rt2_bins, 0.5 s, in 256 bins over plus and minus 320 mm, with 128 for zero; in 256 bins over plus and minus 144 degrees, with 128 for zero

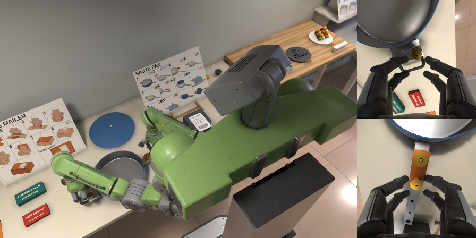R 481 120 887, 0 0 -100, 96 29 0, 31, tips 18 -23 146, 18 24 147, -18 23 146, -18 -23 147. L 418 507 918, 0 0 -100, -97 25 0, 33, tips 18 24 146, 18 -25 146, -18 -24 147, -18 24 147. Base. Camera -262 354 2041, 57 -28 -77, -48 -88 -3

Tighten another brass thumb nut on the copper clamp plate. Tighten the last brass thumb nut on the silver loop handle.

0 127 131 128 128 128 128 218 128 130 128 128 126 128 128 126 128 128 130 128 128 128 128 128 128 128 190 128 128 128 128 128 128 128 128 128 128 128 128 128 128 128
